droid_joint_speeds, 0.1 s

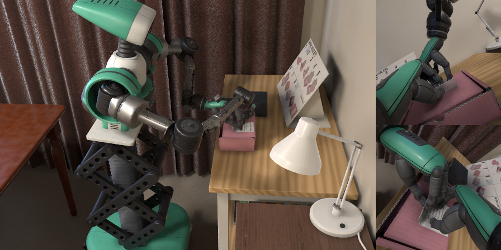R joints 79 22 -79 87 90 -59 -30, 482 82 879, 0 1 -100, 3 100 1, 30, tips 15 24 124, 24 69 125, 6 69 125, -10 40 66, -22 39 60. L joints 72 59 -108 137 146 72 -69, 445 83 892, 64 -22 -73, -74 5 -67, 0, tips 15 -37 124, 23 -50 125, 6 -48 125, -10 -43 56, -22 -42 51. Torso joints 235. Base. Camera 514 -1415 1798, -15 84 -52, 99 14 -5

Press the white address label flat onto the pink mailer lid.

[-0.02, -0.02, 0.00, -0.05, 0.00, 0.01, -0.04, 0.71, 0.002, 0.024, -0.001, 0.000, -0.010, 0.000, 0.000, 0.000, 0.000, 0.000, 0.000, 0.000, 0.000, 0.000, 0.000, 0.00, 0.00, 0.00, -0.01, 0.01, -0.01, 0.00, 1.00, 0.000, 0.000, 0.000, 0.000, 0.000, 0.000, 0.000, 0.000, 0.000, 0.000, 0.000, 0.000, 0.000, 0.000, 0.000, 0.000, 0.000, 0.000, 0.00]
